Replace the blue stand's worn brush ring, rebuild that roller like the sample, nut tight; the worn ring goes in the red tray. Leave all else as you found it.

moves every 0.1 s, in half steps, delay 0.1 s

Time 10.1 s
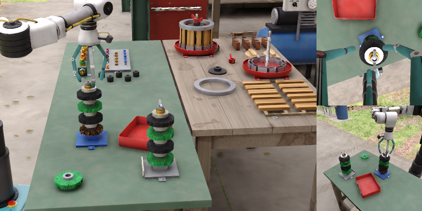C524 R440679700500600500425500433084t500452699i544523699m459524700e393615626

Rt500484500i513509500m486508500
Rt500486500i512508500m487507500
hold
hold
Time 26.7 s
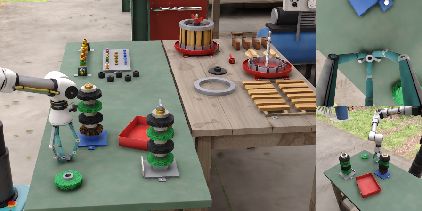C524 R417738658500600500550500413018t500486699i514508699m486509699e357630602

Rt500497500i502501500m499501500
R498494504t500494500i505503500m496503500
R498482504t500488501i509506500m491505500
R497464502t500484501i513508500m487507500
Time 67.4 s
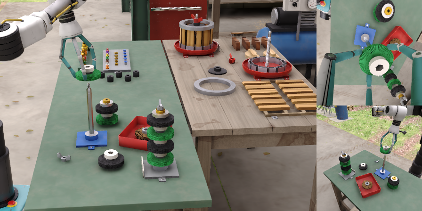C524 R432671698520598496596479481082t500473702i549529701m450528701e387615620

hold
R498508504
R496520505
R495536503
R495550503
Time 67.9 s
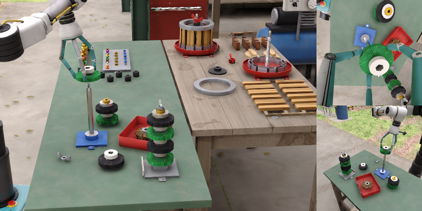C524 R432673699520598496596479482082t500473702i549529701m450528701e387616620

R497558502
R497562502
R498564501
R498564501
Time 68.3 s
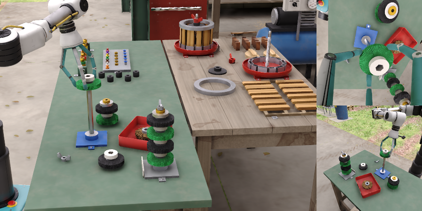C524 R432682699520598496596479482082t500473702i549529701m450528701e386620620

R498564504
R498566504
R498574504
R498584501
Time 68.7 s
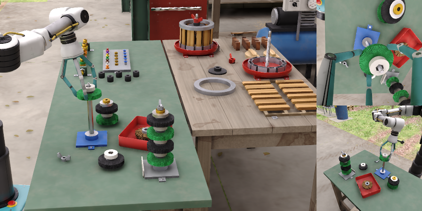C524 R432692699520598496596479481082t500473702i549529701m449528701e385624620

R498602501
R498618501
R498628501
R498626501
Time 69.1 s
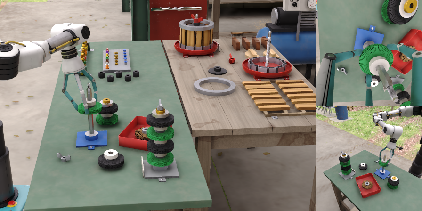C524 R432708699520598496596480481082t500473702i549529701m449528701e383631620

R497608502
R497586502
R497560502
R498542501
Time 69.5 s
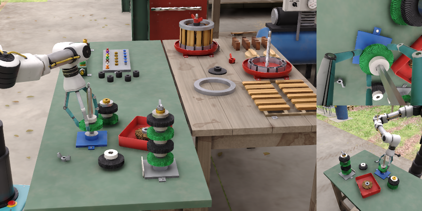C524 R432724699520598496596480481082t500473702i549529701m449528701e382638622

hold
R498512501
hold
hold
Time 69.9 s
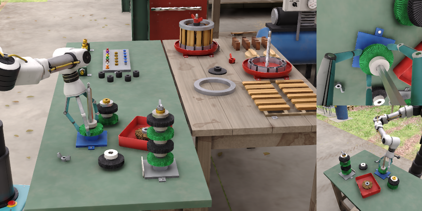C524 R432728699520598496596479482082t500473702i549529701m449528701e381640622

Rt500492500i509505500m491505500
Ri512507499m488507499
Ri513507499m487507499
Rt500494499i506503499m495503499
